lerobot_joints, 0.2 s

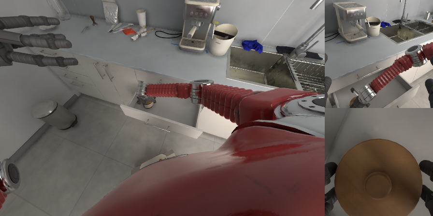R joints 52 17 -79 63 -147 64 -13, 606 -140 676, 35 -13 -93, -35 -94 0, 104, tips 19 -60 147, 18 60 147, -18 59 147, -18 -60 146. L joints 46 27 -8 122 -85 81 -103, 447 71 1245, 18 -95 -27, -98 -19 2, 126, tips 18 74 147, 18 -74 147, -18 -74 147, -18 74 147. Torso joints 469. Camera 89 -30 1378, 48 -23 -84, -43 -90 0
{"right_j1.pos": 52.2, "right_j2.pos": 17.2, "right_j3.pos": -79.3, "right_j4.pos": 63.0, "right_j5.pos": -146.7, "right_j6.pos": 64.4, "right_j7.pos": -13.2, "right_grip.pos": 83, "right_thumb_x.pos": 18.8, "right_thumb_y.pos": -60.4, "right_thumb_z.pos": 146.6, "right_index_x.pos": 18.4, "right_index_y.pos": 59.8, "right_index_z.pos": 146.8, "right_middle_x.pos": -18.4, "right_middle_y.pos": 59.3, "right_middle_z.pos": 146.8, "right_ring_x.pos": -18.4, "right_ring_y.pos": -59.7, "right_ring_z.pos": 146.4, "left_j1.pos": 46.2, "left_j2.pos": 27.3, "left_j3.pos": -8.5, "left_j4.pos": 122.0, "left_j5.pos": -85.2, "left_j6.pos": 81.2, "left_j7.pos": -103.4, "left_grip.pos": 100, "left_thumb_x.pos": 18.4, "left_thumb_y.pos": 74.0, "left_thumb_z.pos": 146.6, "left_index_x.pos": 18.4, "left_index_y.pos": -74.1, "left_index_z.pos": 146.5, "left_middle_x.pos": -18.4, "left_middle_y.pos": -74.1, "left_middle_z.pos": 146.5, "left_ring_x.pos": -18.4, "left_ring_y.pos": 74.1, "left_ring_z.pos": 146.5, "t1.pos": 468.6}

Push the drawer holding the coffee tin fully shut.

{"right_j1.pos": 55.0, "right_j2.pos": 20.7, "right_j3.pos": -78.3, "right_j4.pos": 72.2, "right_j5.pos": -144.8, "right_j6.pos": 71.2, "right_j7.pos": -12.1, "right_grip.pos": 83, "right_thumb_x.pos": 18.7, "right_thumb_y.pos": -59.9, "right_thumb_z.pos": 146.5, "right_index_x.pos": 18.4, "right_index_y.pos": 60.2, "right_index_z.pos": 146.7, "right_middle_x.pos": -18.4, "right_middle_y.pos": 58.9, "right_middle_z.pos": 146.8, "right_ring_x.pos": -18.4, "right_ring_y.pos": -59.5, "right_ring_z.pos": 146.3, "left_j1.pos": 46.2, "left_j2.pos": 27.3, "left_j3.pos": -8.5, "left_j4.pos": 122.0, "left_j5.pos": -85.2, "left_j6.pos": 81.2, "left_j7.pos": -103.4, "left_grip.pos": 100, "left_thumb_x.pos": 18.4, "left_thumb_y.pos": 74.0, "left_thumb_z.pos": 146.6, "left_index_x.pos": 18.4, "left_index_y.pos": -74.1, "left_index_z.pos": 146.5, "left_middle_x.pos": -18.4, "left_middle_y.pos": -74.1, "left_middle_z.pos": 146.5, "left_ring_x.pos": -18.4, "left_ring_y.pos": 74.1, "left_ring_z.pos": 146.5, "t1.pos": 468.6}
